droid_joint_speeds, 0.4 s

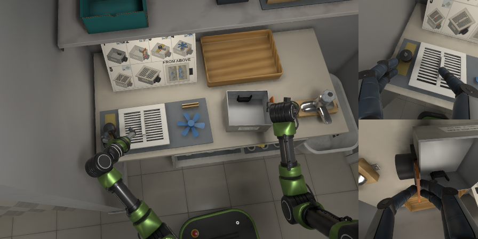R joints 3 10 105 -38 -93 -81, 607 -308 949, 48 1 -88, 16 98 10, 3, tips 0 -10 145, 12 10 147, -12 10 146. L joints 27 12 101 52 -91 64, 630 370 976, 66 7 -75, 10 -99 0, 83, tips 0 51 146, 12 -49 147, -12 -49 147. Torso joints 660. Base. Camera 235 188 2099, 33 -6 -94, -23 -97 -1

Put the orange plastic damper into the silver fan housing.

[0.17, 0.07, 0.42, 0.04, -0.11, -0.45, 0.85, 0.000, -0.023, 0.001, 0.000, 0.021, 0.001, 0.000, 0.020, 0.001, -0.05, 0.30, -0.69, -0.22, 0.40, 0.13, 0.34, 0.000, 0.000, 0.000, 0.000, 0.000, 0.000, 0.000, 0.000, 0.000, 0.000, 0.000, 0.000, 0.000]
